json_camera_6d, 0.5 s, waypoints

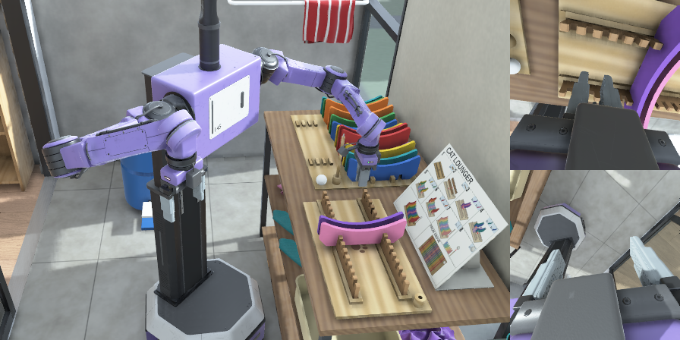R -171 83 1280, -3 81 59, -59 46 -67, 94. L 361 35 1802, -3 82 57, 12 57 -81, 20. Base. Camera 1244, 4 -81 -59
{"right": {"position": [-0.171, 0.083, 1.280], "rotation": [0.807, 0.369, -0.462, -0.590, 0.457, -0.666], "gripper": 0.094}, "left": {"position": [0.361, 0.035, 1.802], "rotation": [0.993, -0.043, 0.111, 0.115, 0.574, -0.811], "gripper": 0.020}, "base": [0.000, 0.000, 0.000]}

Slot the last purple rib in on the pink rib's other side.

{"right": {"position": [-0.171, 0.084, 1.280], "rotation": [0.807, 0.368, -0.463, -0.590, 0.457, -0.666], "gripper": 0.094}, "left": {"position": [0.379, -0.087, 1.971], "rotation": [0.993, -0.039, 0.111, 0.113, 0.582, -0.805], "gripper": 0.020}, "base": [0.000, 0.000, 0.000]}
